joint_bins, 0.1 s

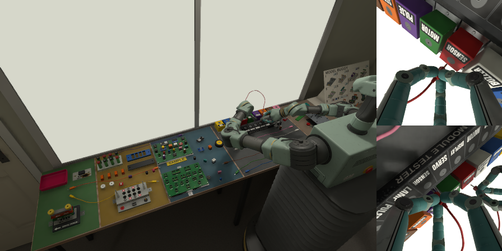R joints 58 34 -77 104 49 -64 62, 597 -67 73, 61 37 -70, 59 38 72, 5, tips 0 -8 143, 11 4 144, -11 4 144. L joints 64 24 -74 80 61 -57 41, 691 42 95, 60 -39 -70, -57 41 -71, 4, tips 0 7 142, 11 -3 144, -11 -3 144. Torso joints 428. Base. Camera -338 821 1099, 70 -25 -67, -35 -94 -2

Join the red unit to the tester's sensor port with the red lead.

127 128 128 129 127 128 128 0 128 128 128 128 128 128 128 128 128 127 129 128 129 127 128 129 0 128 128 128 128 128 128 128 128 128 128 128 128 128
